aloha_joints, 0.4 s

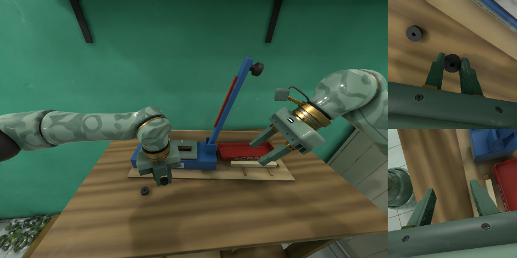R joints 77 51 -39 114 -111 114 -65, 458 -173 185, 2 58 -81, 100 -2 1, 55. L joints 108 32 -95 114 -118 104 66, 447 103 63, 0 -1 -100, 30 -96 1, 24. Torso joints 242. Base. Head 1 34. Camera 196 2 435, 83 2 -56, 2 -100 0
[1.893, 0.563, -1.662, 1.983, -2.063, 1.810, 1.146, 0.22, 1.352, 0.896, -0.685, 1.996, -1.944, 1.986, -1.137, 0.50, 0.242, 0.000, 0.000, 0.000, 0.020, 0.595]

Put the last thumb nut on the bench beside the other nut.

[1.831, 0.565, -1.740, 2.010, -2.102, 1.694, 0.876, 0.00, 1.352, 0.897, -0.685, 1.997, -1.944, 1.986, -1.137, 0.50, 0.243, 0.000, 0.000, 0.000, 0.020, 0.595]
